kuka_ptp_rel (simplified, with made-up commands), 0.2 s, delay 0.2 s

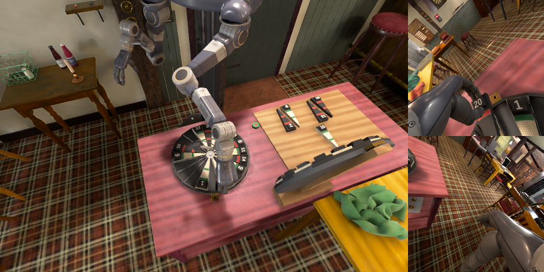R joints 91 21 -69 142 31 -107 4, 335 -267 184, 0 0 -100, 100 0 0, 96, tips 15 -12 123, 21 106 124, 4 106 125, -13 107 122, -28 104 102. L joints -15 70 87 71 -53 -51 -28, 606 431 96, 1 1 -100, -82 -57 -2, 20, tips 15 -28 124, 23 -63 125, 7 -63 125, -10 -42 56, -22 -41 51. Torso joints 600. Base. Camera 904 545 887, -49 -31 -82, -50 87 -3

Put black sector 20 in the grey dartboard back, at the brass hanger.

R: PTP_REL {A1 0.05, A2 -0.03, A3 -0.01, A4 0.00, A5 0.01, A6 0.01, A7 -0.05}
L: PTP_REL {A1 -0.05, A2 -0.68, A3 -0.14, A4 -1.53, A5 0.16, A6 1.66, A7 1.11}
L: GRIP(5.7)
